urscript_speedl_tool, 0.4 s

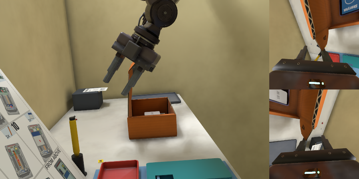R -47 109 961, -58 81 3, -77 -55 -33, 50. L -55 109 657, -59 81 0, 75 55 -36, 49. Base. Camera 278, -2 19 98, 100 8 0

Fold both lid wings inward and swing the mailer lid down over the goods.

speedl(in_tool([0.023, -0.016, -0.022, -0.01, 0.00, 0.00]), a=5) # right
rq_move(89) # right
speedl(in_tool([0.024, 0.017, -0.022, 0.00, 0.00, 0.00]), a=5) # left
rq_move(88) # left
set_base([0.000, 0.000, 0.000])
